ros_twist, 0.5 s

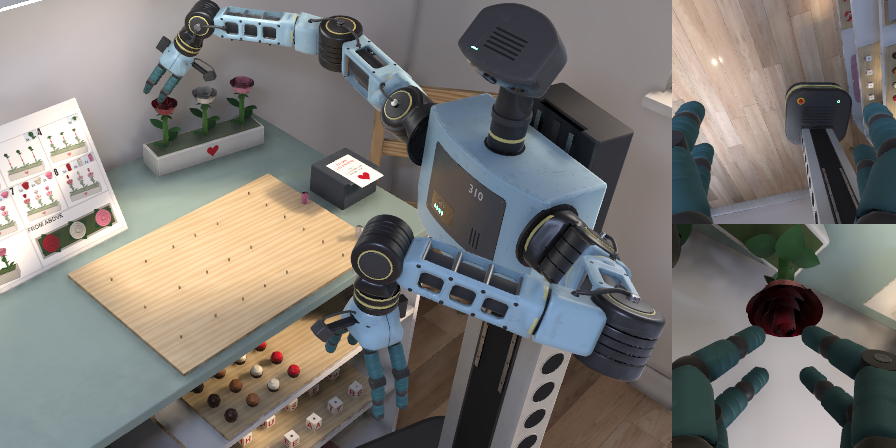R 373 -801 1005, 37 -33 -87, 67 74 0, 26, tips 19 -21 131, 19 21 131, -19 20 132, -19 -21 132. L 447 233 1110, 0 0 -100, 0 -100 0, 112, tips 19 66 131, 19 -66 131, -19 -66 131, -19 66 131. Base. Camera 960 917 2012, -43 -67 -61, -87 49 8

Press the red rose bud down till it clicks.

right_twist: {linear: {x: -0.023, y: -0.025, z: 0.026}, angular: {x: 0.00, y: 0.00, z: 0.00}}
right_gripper: {position: 0.025}
right_thumb: {thumb_x: 0.000, thumb_y: 0.000, thumb_z: 0.000}
right_index: {index_x: 0.000, index_y: 0.000, index_z: 0.000}
right_middle: {middle_x: 0.000, middle_y: 0.000, middle_z: 0.000}
right_ring: {ring_x: 0.000, ring_y: 0.000, ring_z: 0.000}
left_twist: {linear: {x: 0.000, y: 0.000, z: 0.000}, angular: {x: 0.00, y: 0.00, z: 0.00}}
left_gripper: {position: 0.112}
left_thumb: {thumb_x: 0.000, thumb_y: 0.000, thumb_z: 0.000}
left_index: {index_x: 0.000, index_y: 0.000, index_z: 0.000}
left_middle: {middle_x: 0.000, middle_y: 0.000, middle_z: 0.000}
left_ring: {ring_x: 0.000, ring_y: 0.000, ring_z: 0.000}
cmd_vel: {linear: {x: 0.000, y: 0.000}, angular: {z: 0.000}}
